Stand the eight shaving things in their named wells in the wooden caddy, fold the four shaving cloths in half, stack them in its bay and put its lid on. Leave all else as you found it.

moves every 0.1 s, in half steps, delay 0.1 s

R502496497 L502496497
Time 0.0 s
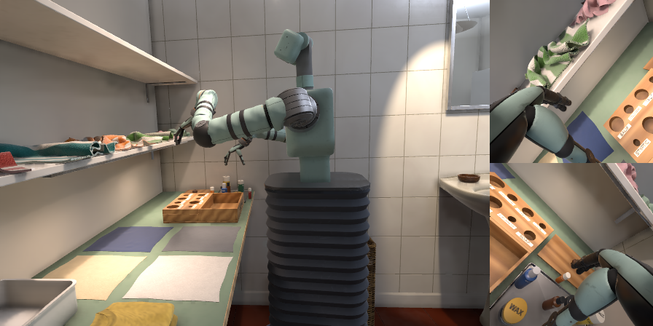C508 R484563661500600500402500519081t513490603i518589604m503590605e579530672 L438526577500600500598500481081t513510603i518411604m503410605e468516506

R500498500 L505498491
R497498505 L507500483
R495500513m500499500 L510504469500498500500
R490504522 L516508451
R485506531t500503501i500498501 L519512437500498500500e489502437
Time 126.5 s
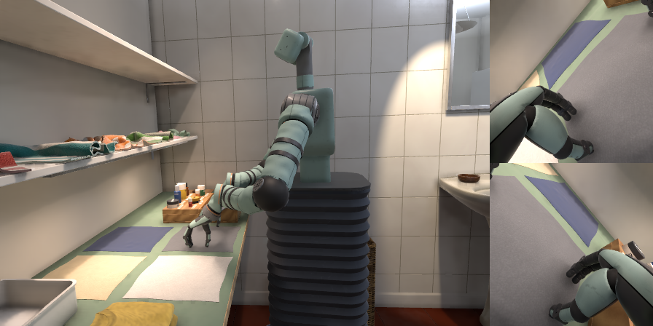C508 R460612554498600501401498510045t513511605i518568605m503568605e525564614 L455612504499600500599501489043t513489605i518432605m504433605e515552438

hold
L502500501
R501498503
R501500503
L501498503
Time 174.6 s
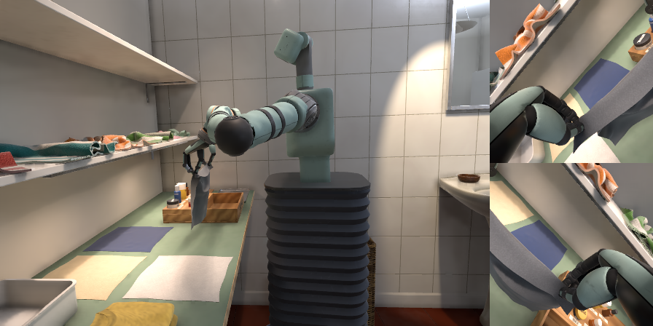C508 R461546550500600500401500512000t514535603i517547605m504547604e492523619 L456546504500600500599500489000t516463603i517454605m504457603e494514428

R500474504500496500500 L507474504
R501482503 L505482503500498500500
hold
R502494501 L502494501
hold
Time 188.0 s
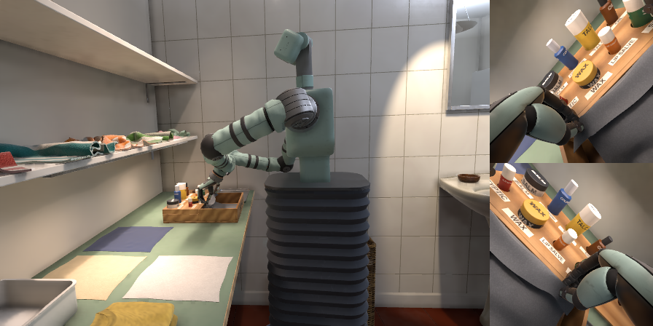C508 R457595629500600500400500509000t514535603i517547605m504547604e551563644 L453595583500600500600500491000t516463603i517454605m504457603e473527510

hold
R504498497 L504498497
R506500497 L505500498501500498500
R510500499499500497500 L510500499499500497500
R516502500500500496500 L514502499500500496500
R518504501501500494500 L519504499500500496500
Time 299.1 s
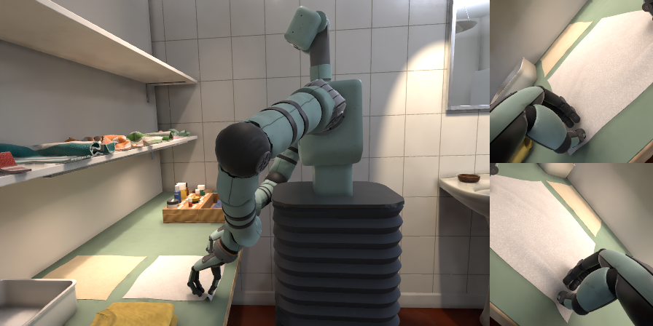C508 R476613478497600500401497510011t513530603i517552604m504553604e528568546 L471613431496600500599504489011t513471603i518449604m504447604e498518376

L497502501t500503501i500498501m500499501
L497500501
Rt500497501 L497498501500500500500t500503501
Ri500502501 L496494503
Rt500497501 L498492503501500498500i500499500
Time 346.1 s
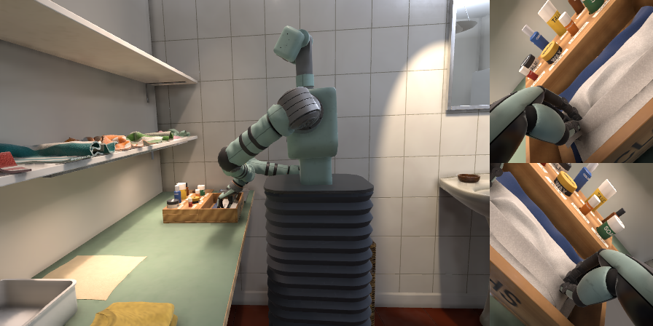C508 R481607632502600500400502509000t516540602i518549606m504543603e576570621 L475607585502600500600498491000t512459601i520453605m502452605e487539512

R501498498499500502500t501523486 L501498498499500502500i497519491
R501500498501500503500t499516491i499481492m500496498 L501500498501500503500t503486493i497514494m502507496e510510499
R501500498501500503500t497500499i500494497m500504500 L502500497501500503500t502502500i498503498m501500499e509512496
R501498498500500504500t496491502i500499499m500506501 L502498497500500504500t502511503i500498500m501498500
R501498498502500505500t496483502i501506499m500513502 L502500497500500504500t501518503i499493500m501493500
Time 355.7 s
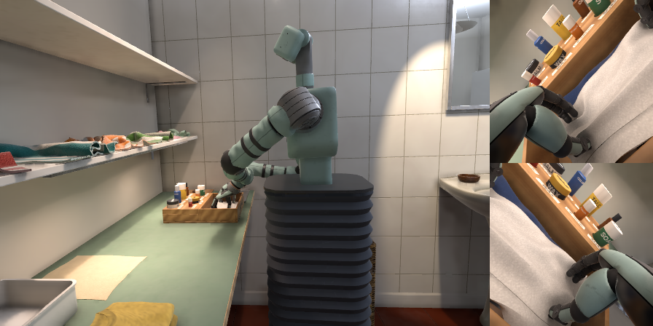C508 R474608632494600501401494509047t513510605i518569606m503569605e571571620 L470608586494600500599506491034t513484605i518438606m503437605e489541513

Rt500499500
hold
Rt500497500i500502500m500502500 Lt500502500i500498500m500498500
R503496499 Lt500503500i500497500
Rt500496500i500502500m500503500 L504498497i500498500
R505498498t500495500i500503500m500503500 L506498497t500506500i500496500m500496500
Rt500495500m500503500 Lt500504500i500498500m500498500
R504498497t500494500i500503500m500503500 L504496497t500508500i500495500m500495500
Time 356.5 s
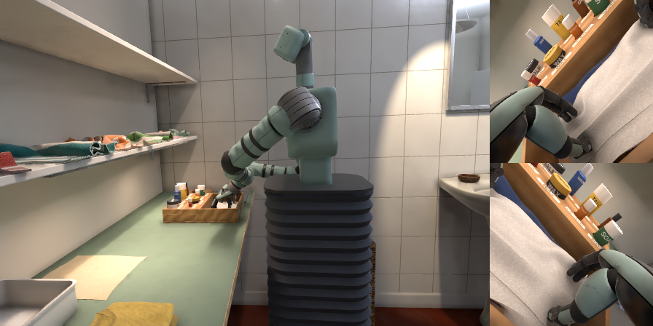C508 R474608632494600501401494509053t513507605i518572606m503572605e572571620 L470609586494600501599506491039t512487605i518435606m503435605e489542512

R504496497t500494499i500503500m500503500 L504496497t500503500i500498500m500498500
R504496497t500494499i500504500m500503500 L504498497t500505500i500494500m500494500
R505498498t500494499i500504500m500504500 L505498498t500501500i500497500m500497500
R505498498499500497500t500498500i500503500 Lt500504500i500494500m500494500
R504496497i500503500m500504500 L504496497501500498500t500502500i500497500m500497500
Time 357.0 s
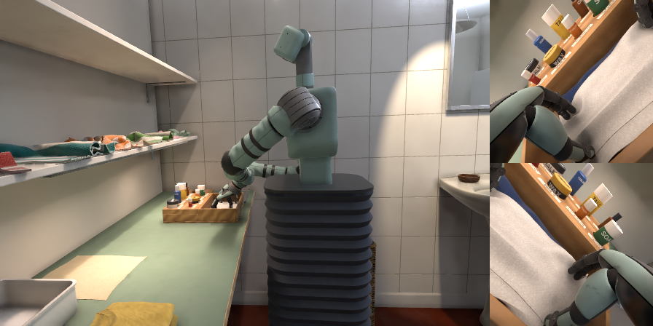C508 R475609632494600501401494509065t513499604i518577606m503576605e573571620 L471609585494600501599506491052t512493605i518429606m503429605e490542512

R504496497500500500500t500500501i500503500m500503500 L504496497t500505500i500494500m500494500
Ri500503500m500503500 L504498497t500503500i500497500m500497500
R504496497t500498501i500503500m500503500 L504498497t500506500i500495500m500494500
R504496497t500498500 L504496497
L504496497m501495500e497494505
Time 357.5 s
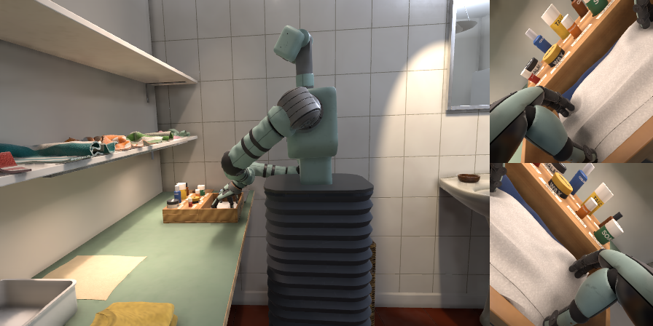C508 R476608632495600500401495509071t512497605i518581606m503581606e573571620 L472609585495600501599505491062t512498605i518423606m503424605e489542512

hold
Rt500503501i499498500m500499500 Lm500499500
Rt500509502i499494501m500496500
Rt501513502i499492501m500495500 Lm500501500
Lt501497500i500501500
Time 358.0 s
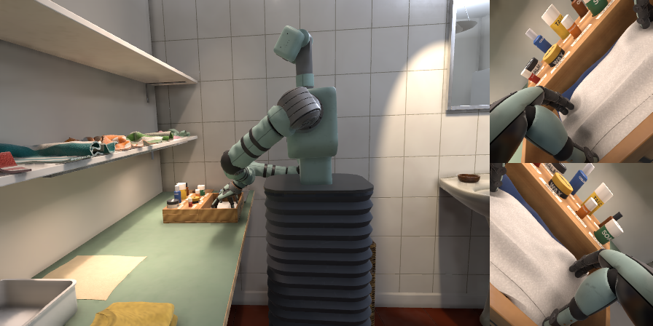C508 R476608632495600500401495509070t512498605i518580606m503581606e573571620 L472609585495600501599505491069t512501605i518421606m503419605e489541512

Rt500506500 Lt501491501i500504501m500503500
Rt500500499i501500500 Lt501487501i500507501m500504500
Rt500497499i500502500 Lt500490500i500506500m500504500
Rt500495499i500502499 Lt500497500i500503500m500502500
Ri500502499 Li500500499m500502500
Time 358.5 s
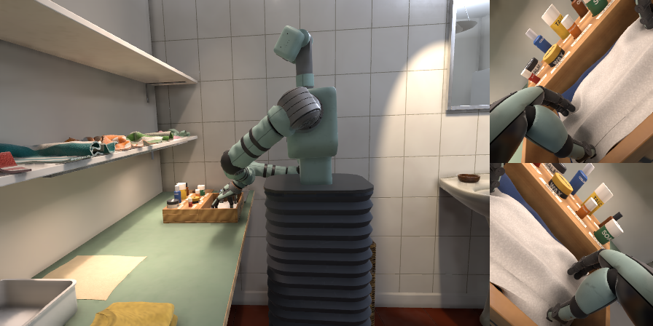C508 R476608632495600500401495509057t513507606i518575607m503577606e573571620 L472609585495600501599505491054t513491606i518427607m503423605e489541512

Rt500496499i500502499 Lt500501499i500501499m500503499
Lt500502499i500500499
Lm500502500
Lt499500500i500501500m500503501
Rt500494500i500505500m500505500 Lt500499500
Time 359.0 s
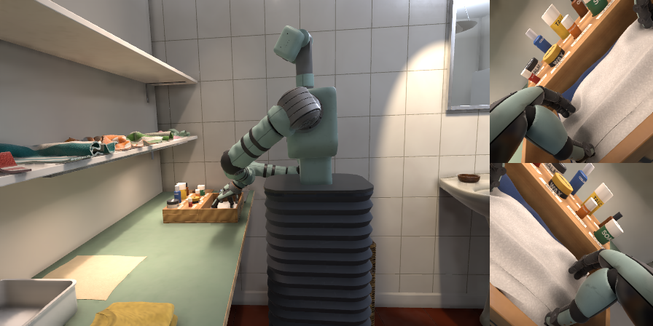C508 R476608632495600500401495509063t513502605i517578606m503577606e573571620 L472609585495600501599505491052t513492604i518428605m504426605e489541512

R504494497 Lt500499500m500502500
R502492497 L501494498i500501500
R501488498 L501492498i500501500m500501500
R501484498 L502490497
R501482498 L502488497t500505500i500496500m500497500
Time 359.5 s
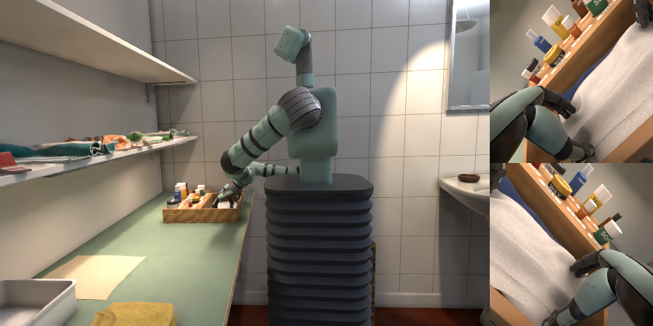C508 R476607632495600500401495509074t513496605i518583606m503582606e573571620 L472608585495600501599505491049t513491604i518429605m504429605e489541512

R501480498 L501488498t500510500i500491500m500491500
R501478498t500506501i500496501m500498500 L501488498i500491500
R501480498t500502500i500497500 L501488498
R501486498500500496500t500507501i500496501 L501488498
R503490499499500493500t500497499i500502499 L501486498
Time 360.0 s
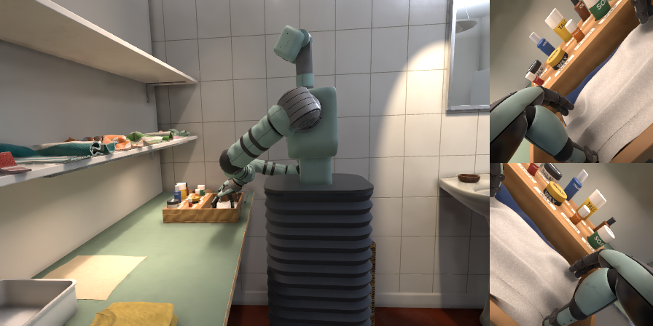C508 R476603632496600500400496509069t513499605i517579606m503581606e572570621 L472605585495600501599505491067t513500605i518420605m504421605e488540512

R504492497499500493500t500501499i500499499m500497500 L501486498
R504492497498500495500m500495500 L501488498
R504494497501500494500t500503500i500497500 L501488498
R504496497501500494500t500504500i500495500m500495500 L502488497
R504496497499500493500t500505500 L502488497
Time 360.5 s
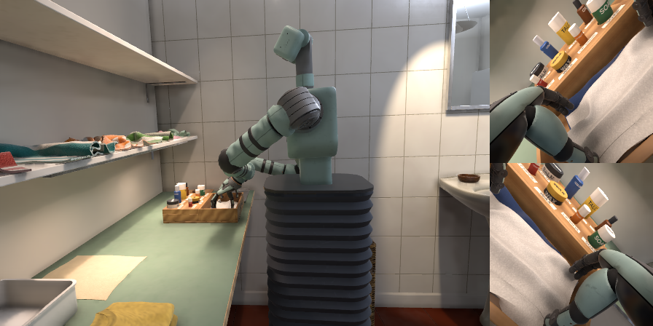C508 R476602632502600500400502509064t513500605i517578605m503576606e570570623 L472603585495600501599505491068t513501604i518420605m504420605e487540511

R504494497499500493500i500496500m500496500 L501488498498500499500t500498500i500501500
R504494497498500495500t500504500i500496500 L501488498t500493501i500504501m500502500
R502494497498500495500t500504500i500495500m500496500 L502488497t500499500i500501500m500500499
R504494497499500493500t500504500 L500488496t500492501i500505501m500503500
R504494497499500493500t500504500i500495500m500495500 L500488496t500501499i500498499m500501500
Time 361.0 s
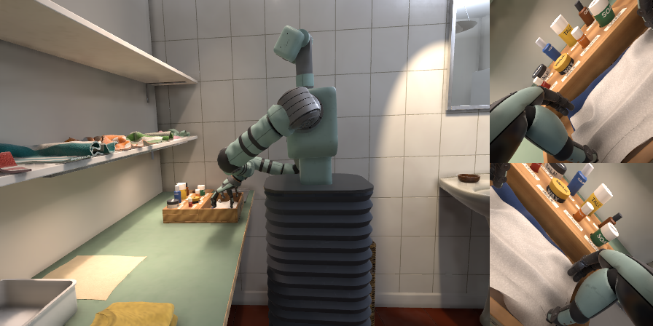C508 R477601632508600499401508509053t513506605i517571605m503572606e568570624 L472600585496600500600504491063t513497605i518423606m504421605e486539511

R504496497499500493500t500504500 L500488496501500498500t500499500i500499500
R504496497499500493500t500504500i500495500m500495500 L500488496t500491500i500505500m500504500
R504494497501500494500t500504500 L500488496t500500499i500502500m500503500
R504494497500500496500t500504500i500496500m500495500 L500488496t500495500i500503500m500502500
R504494497498500495500t500504500 L500488496t500504499i500498499m500501500
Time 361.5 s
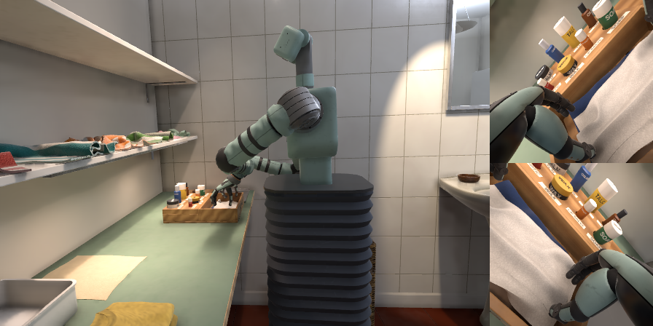C508 R478601632515599499401515509041t513512605i517565605m503565606e566570625 L471598585497600500600503491054t513492605i518426606m504425605e485539510

R504494497499500493500t500504500i500496500m500496500e488502498 L500488496499500497500t499500500
R502494497499500493500t500505500 L499488497t500494500i500503500m500503500
R502494497499500493500i500495500m500496500 L499488497t500499500m500503500e493488501
R504496497501500494500t500505500 L500488496t500494500i500505500e490484501
R504496497501500494500t500507499i500495499m500496499 L500488496t500501500i500501500e490486501
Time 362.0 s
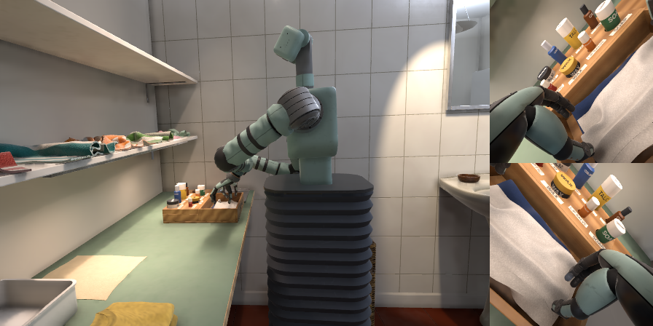C508 R479600631521598498403522509029t513518605i517559605m503559606e563570625 L471595584498600500600502491050t513490605i518427606m504428605e483536509

R504494497498500495500t500501500i500499500m500498500 L500488496501500498500t500499500e493490501
R504494497498500495500t500505500i500495500m500495500 L500488496t500492499i500505500m500504500e494492499
R504494497499500493500t500502500i500499500m500499500 L500486496t500501500i500503500m500503500e493488501
R504496497499500493500t501512497i500493498m500496498 L500488496t500493500i500505500m500503500e492486502
R504496497499500493500t500502500i500497500m500496500 L500488496498500499500t500503500i500501500m500502500
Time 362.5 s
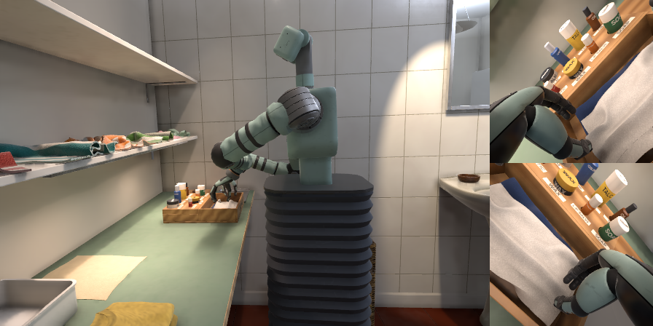C508 R480599631527596498404527509019t513523605i517555605m503555605e561569626 L471593583499600500600501491042t513486604i518432605m504431605e481534509

R504494497499500493500t499503500i500497500 L500488496t500501500m500501500
R504494497500500496500t499500501m500497501 L500488496501500498500i500501500m500502500
R504496497500500496500t499502500i500497500m500496500 L502490497t501500500m500501500
R502496497500500496500t500502500m500498500 L502492497t500494500i500504500m500502500
R502496497499500497500t501509497i500495498m500496498 L501492498t500499500i500501500m500501500
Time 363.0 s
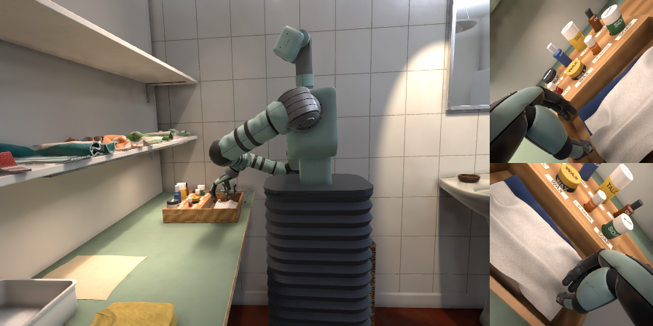C508 R480599631532595497406533509010t513528604i517551605m503550605e558569627 L470590583500600500600500491042t513487604i518433605m504433605e480532508

Rt500499500i501500500m500499500 L501494498m500502500
R503496499t500502500i500499500m500499500 Lm500501500
R501496498501500498500t501511496i500493498m500496499 L502496497
Rt503524489i499484493m501492496 Lt500501500
R501496498500500500500t500498501i500500501m500500501
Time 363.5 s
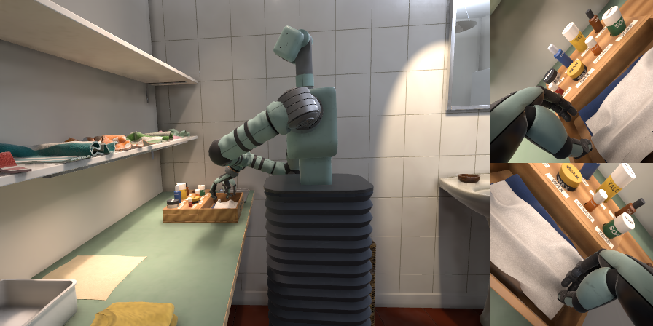C508 R481599631534594497406534508002t513533603i518547604m503547605e558569627 L470590583500600500600500491039t513486604i518434605m504434605e480532508

Rt500499501i500500501m500501501
Rt500491503i499504501m500503502
R502498497t500495502i500501501m500502501
R503500495
R501504494m500501500
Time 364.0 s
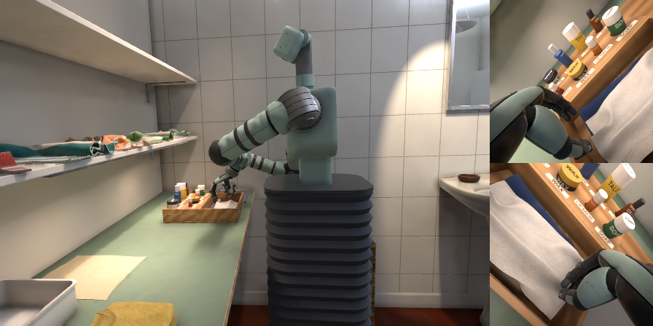C508 R481599631534594497406534508003t513532604i518548605m504547605e558569627 L470590583500600500600500491040t513487604i518434605m504434605e480532508

R499508493
R500510491
R502510492
R502508492
R502510492
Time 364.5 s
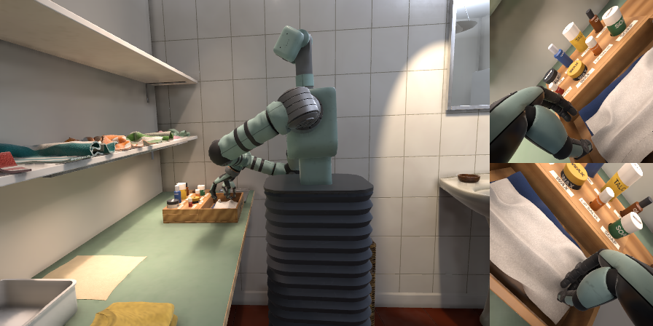C508 R480602629534594497406534508004t513531605i518547606m504547605e558570625 L470590583500600500600500491040t513487604i518434605m504434605e480532508

R501510494
R501510494
R502512497
R502512497
R504510497
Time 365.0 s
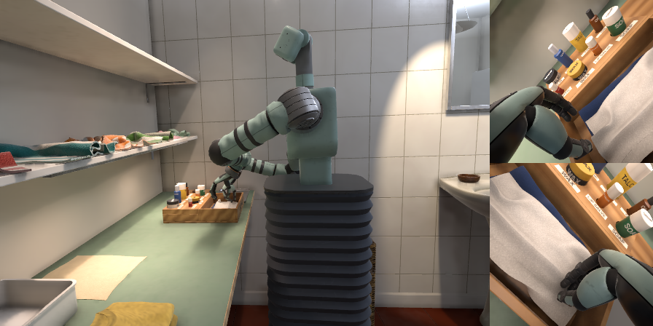C508 R480606628534594497407535508004t513531605i518547606m504547605e559570625 L470590583500600500600500491040t513487604i518434605m504434605e480532508

R506508497
R511504497
R515500497
R515498497i500501500
R514498496
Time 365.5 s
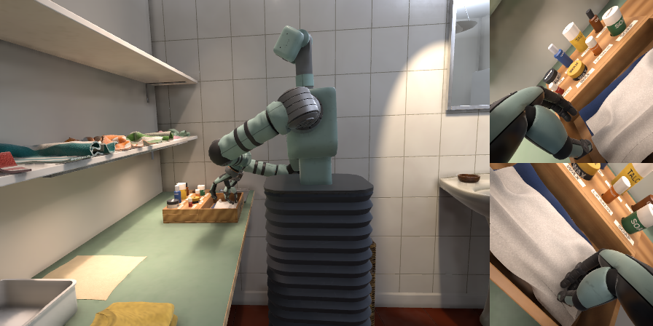C508 R483608628534594497406534508004t513531605i518547606m504547605e562570624 L470590583500600500600500491040t513487604i518434605m504434605e480532508

R511498497i500501499
R510498499
hold
R504496497
Ri500500501
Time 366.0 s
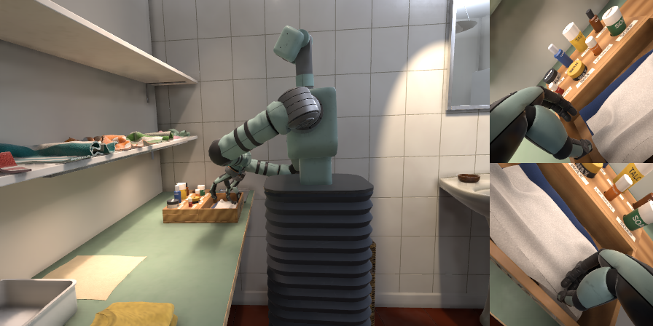C508 R485609628534594497406534508004t513531605i518547605m504547605e564570624 L470590583500600500600500491040t513487604i518434605m504434605e480532508

hold
hold
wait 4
R501494498
R501488498
R501478498
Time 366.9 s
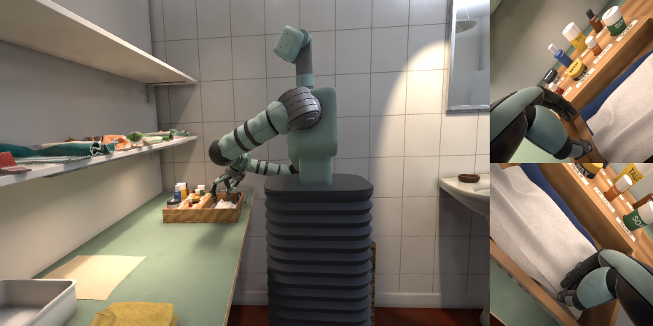C508 R485608628534594497406534508004t513531605i518547606m504547605e564570624 L470590583500600500600500491040t513487604i518434605m504434605e480532508

R501470498t500498500i500502500m500502500
R498466499500500504500
R494466499501500510500t500498500i500502500m500503500
R491470500503500511500t500497500i500504500m500504500
R489476499502500513500i500502500m500503500
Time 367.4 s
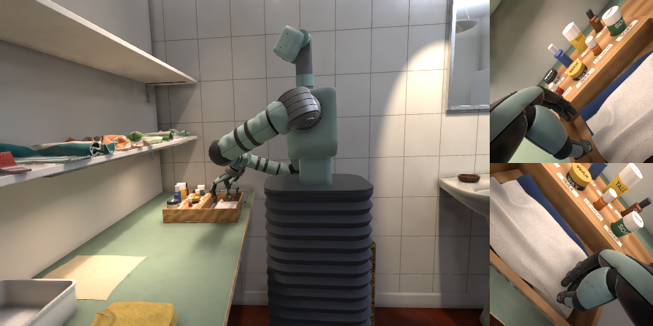C508 R484600628530595498405530509008t512529605i518549606m504549605e563570625 L470590583500600500600500491040t513487604i518434605m504434605e480532508

R488478500501500514500t500495500i500505500m500505500
R488478500501500514500t500498500i500502500m500502500
R487478499501500514500t500494500i500506500m500506500
R488478498501500514500t500498500i500502500m500502500e503504490
R489480499501500514500t500493500i500507500m500507500
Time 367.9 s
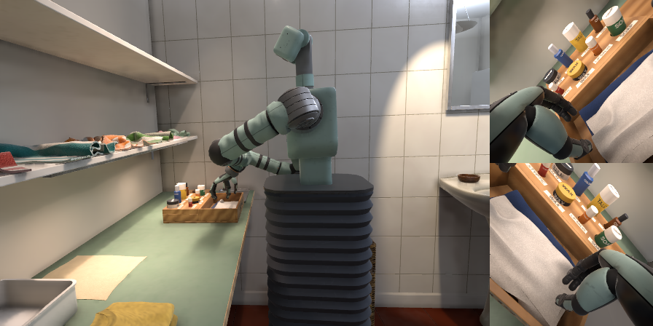C508 R480596628518598498402518509017t512525605i518554606m504554605e564570625 L470590583500600500600500491040t513487604i518434605m504434605e480532508

R488480500503500515500t500498500i500502500m500501500
R488480500503500515500t500493500i500507500m500506500
R489482499500500512500t501498500i500501500m500501500
R492484498501500510500t501494500i500506500m500506500
R495488497501500510500t500499500i500501500m500501500
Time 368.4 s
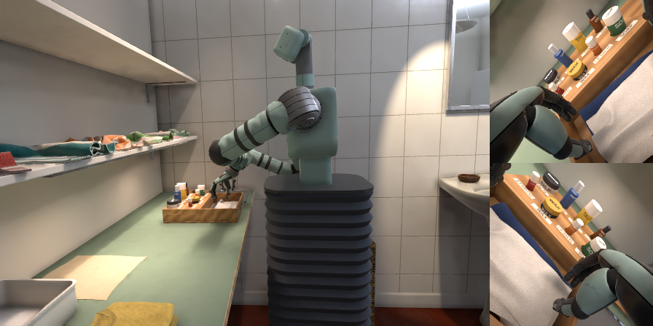C508 R476591629505600500401505509030t512518605i518561606m504561605e565570624 L470590583500600500600500491040t513487604i518434605m504434605e480532508

R497492498t500495500i500504500m500504500
R498492499501500503500t500497500m500503500
hold
hold
hold
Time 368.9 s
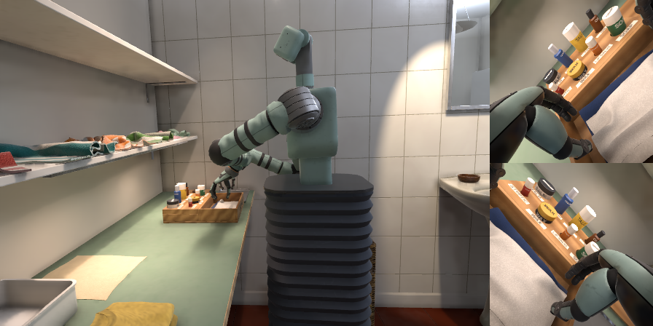C508 R474589629500600500400500509039t513514605i518565606m504566605e566570624 L470590583500600500600500491040t513487604i518434605m504434605e480532508

hold
B500502500
B500510501
B500521502
B499532503
B499542504
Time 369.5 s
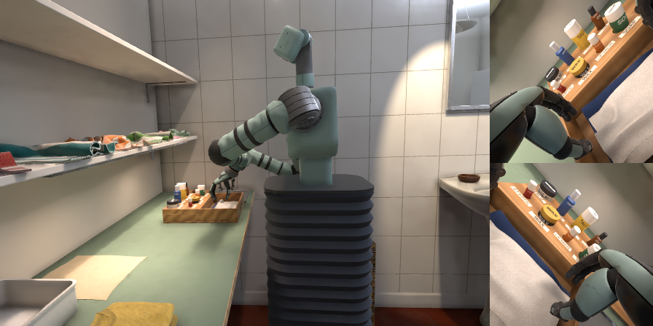C508 R474590625500600500400500509039t513514605i518565606m504566605e565570619 L470590579500600500600500491040t513487604i518434605m504434605e479532503

B499550504
B499557505
B498561506
B498563506
R503498499 B499564505
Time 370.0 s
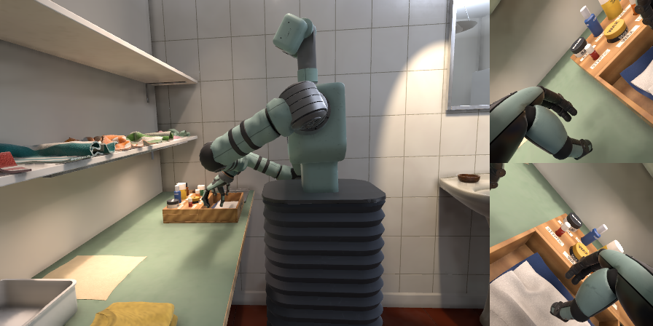C508 R468589594500600500400500507039t513514605i518565606m504566605e560570591 L465590548500600500600500493040t513487604i518434605m504434605e476532473

B499563505
B498559505
B499554505
B499547505
B499538504
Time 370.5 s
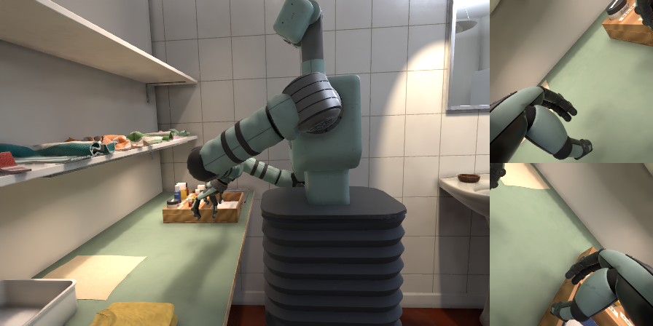C508 R463589558500600501400500505039t513514605i518565606m504566605e555570558 L461589512500600501600500495040t513487604i518434605m504434605e474532438

B499528502
B500517501
hold
hold
hold
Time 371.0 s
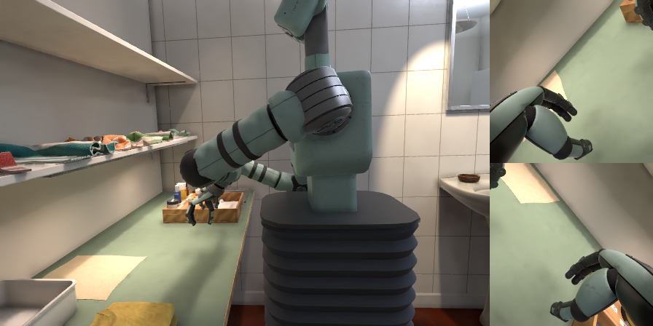C508 R462589544500600501400500504039t513514605i518565606m504566605e554570544 L460589498500600501600500496040t513487604i518434605m504434605e473532425

hold
hold
hold
hold
hold
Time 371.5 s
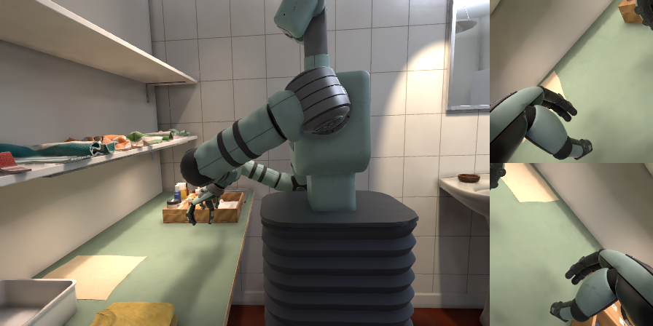C508 R462589545500600500400500504039t513514605i518565606m504566605e554570544 L460589499500600500600500496040t513487604i518434605m504434605e473532424

hold
hold
R496498491 L496498491
R489498478 L488498480
R478500465 L477500464
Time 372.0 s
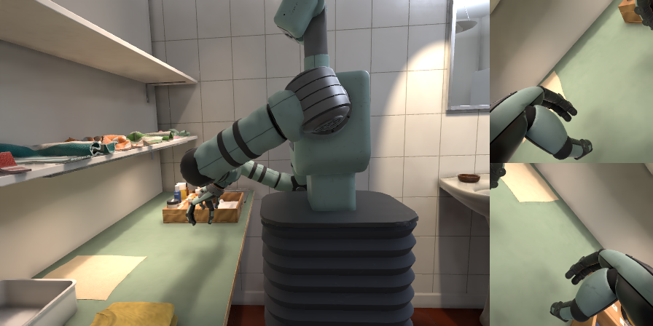C508 R461590544500600500400500504039t513514605i518565606m504566605e552571543 L459590498500600500600500496040t513487604i518434605m504434605e472532423

R467500452500502500500 L464504450500502500500
R460502441 L454506438
R455504433501502503500 L450504433500502500500
R454504431501504503500 L449504431500502500500e479486435
R452504430 L448504430499502502500e483482436
